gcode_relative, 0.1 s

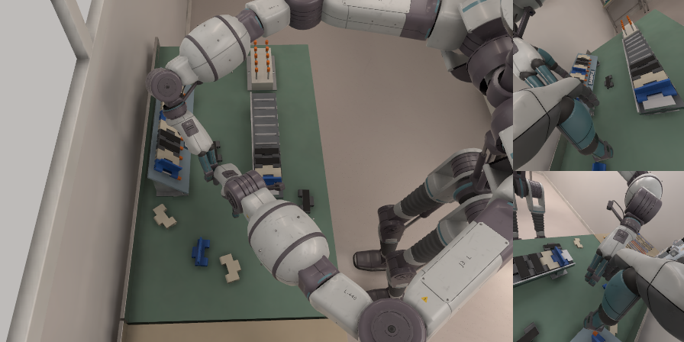R 772 -45 201, -2 -3 -100, -52 86 -1, 97, tips 22 1 153, 18 120 152, 3 117 154. L 701 49 141, 12 3 -99, -40 91 -2, 96, tips 21 0 153, 30 -115 155, 11 -119 154. Base. Camera 649 669 1282, -3 -53 -85, -100 3 1

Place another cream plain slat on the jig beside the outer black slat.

T1 G91 G1 X4.8 Y5.2 Z-0.7 A-0.7 B0.3 C-2.8 S92.9
T1 M100 (index) 1.4 -1.4 0.1
T2 G91 G1 X-8.7 Y-12.3 Z4.2 A1.5 B-2.8 C-1.6 S94.3
